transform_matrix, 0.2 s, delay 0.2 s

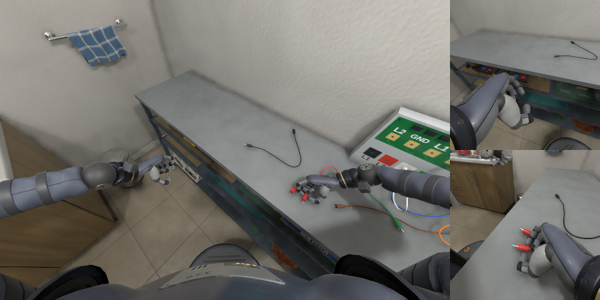R 339 -329 0, -41 39 -83, 68 73 1, 9, tips 17 31 106, 18 64 107, 7 44 74, -10 40 66, -21 39 60. L 412 183 90, -10 -57 -82, -98 18 0, 13, tips 17 -27 107, 17 -67 107, 7 -44 74, -10 -40 66, -22 -39 60. Base. Head -2 52. Camera 125 -1 596, 62 -2 -79, -3 -100 0
right matrix: -0.608 0.681 -0.408 0.339 0.558 0.733 0.389 -0.329 0.564 0.009 -0.826 0.000; gripper: 0.009; thumb: 0.017 0.031 0.106; index: 0.018 0.064 0.107; middle: 0.007 0.044 0.074; ring: -0.010 0.040 0.066; little: -0.021 0.039 0.060
left matrix: -0.145 -0.984 -0.101 0.412 -0.805 0.177 -0.566 0.183 0.575 -0.001 -0.818 0.090; gripper: 0.013; thumb: 0.017 -0.027 0.107; index: 0.017 -0.067 0.107; middle: 0.007 -0.044 0.074; ring: -0.010 -0.040 0.066; little: -0.022 -0.039 0.060
base: 0.000 0.000 0.000
head: -0.033 0.903

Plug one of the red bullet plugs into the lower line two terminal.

right matrix: -0.599 0.684 -0.416 0.337 0.559 0.729 0.394 -0.330 0.573 0.004 -0.820 -0.002; gripper: 0.003; thumb: 0.017 0.033 0.106; index: 0.018 0.058 0.107; little: -0.021 0.039 0.059
left matrix: -0.145 -0.984 -0.101 0.412 -0.806 0.177 -0.565 0.182 0.574 -0.001 -0.819 0.090; index: 0.018 -0.067 0.107; little: -0.021 -0.039 0.059
